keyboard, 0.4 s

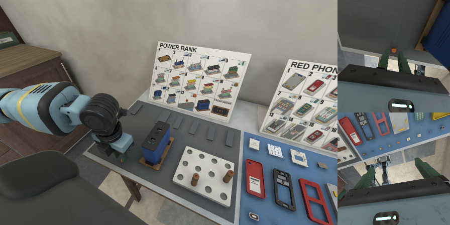R 390 238 -17, 0 100 0, 88 0 -47, 110. L -165 433 242, -1 100 0, 91 1 -41, 24. Base. Head 28 43. Camera 466, 0 68 73, 100 0 0

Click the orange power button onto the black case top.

L> f12
